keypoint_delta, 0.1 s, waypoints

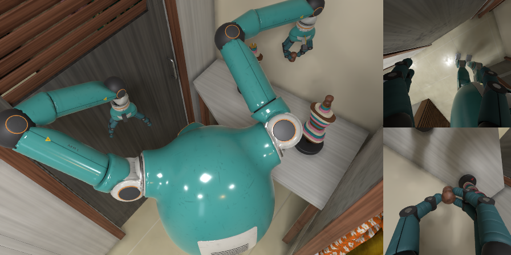R 332 778 855, -1 99 14, -100 -2 4, 18, tips 0 -17 145, 12 18 146, -12 18 146. L -323 836 583, -9 99 4, 96 8 28, 126, tips 0 75 145, 12 -74 147, -12 -74 147. Base. Camera 1113, -9 82 56, 99 10 0

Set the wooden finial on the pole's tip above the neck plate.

R457493570485501491514502482t500510496i500491498m500492497 L498499500503499501502501502 B500500500
